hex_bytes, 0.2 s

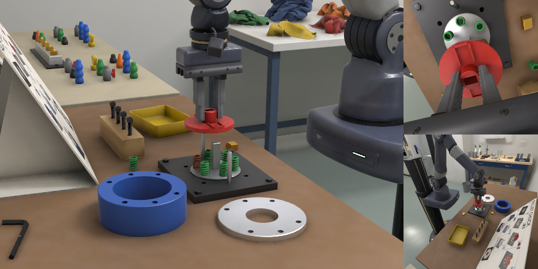R 15 353 1149, 1 100 -1, -92 0 -40, 25. Base. Camera 1329, 0 33 95, 100 0 0

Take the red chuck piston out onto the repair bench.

5E47F07F67EB7E8800FF5800800800
